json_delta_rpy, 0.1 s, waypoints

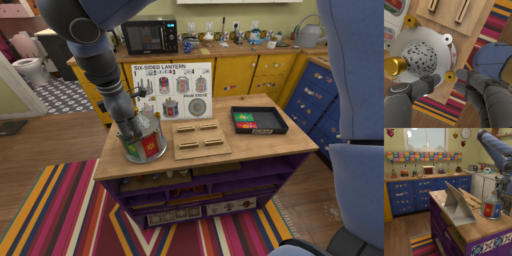R 546 119 183, 12 -3 -99, -95 -31 -11, 28, tips 0 -26 177, 15 24 178, -15 24 178. Camera 137 -18 554, 72 -13 -68, -18 -98 0

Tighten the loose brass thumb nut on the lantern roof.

{"arm": {"position": {"x": -0.6, "y": 1.0, "z": -0.4}, "rotation": {"roll": -3.4, "pitch": 1.5, "yaw": 34.4}, "thumb": {"thumb_x": 0.0, "thumb_y": 0.0, "thumb_z": 0.1}, "index": {"index_x": 0.0, "index_y": 0.1, "index_z": 0.0}, "middle": {"middle_x": 0.0, "middle_y": 0.1, "middle_z": -0.1}}}
